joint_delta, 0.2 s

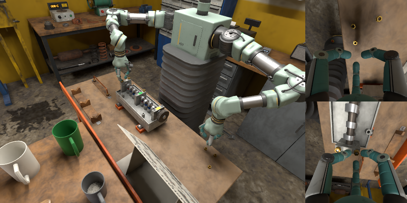R joints 91 44 -100 115 -123 97 -118, 444 -197 197, 0 0 -100, 94 -34 0, 27, tips 0 -22 147, 18 11 147, -19 10 147. L joints 64 82 -96 125 -134 80 55, 303 406 85, -1 -1 -100, 86 50 -1, 27, tips 0 22 132, 18 -11 132, -19 -11 132. Torso joints 495. Base. Camera 885 609 780, -50 -57 -65, -77 63 5

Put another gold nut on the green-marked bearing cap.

R500500500500500500500501t500500500i500500500m500500500 L444476482452474423529501t500499499i500500500m500500500 B500500500
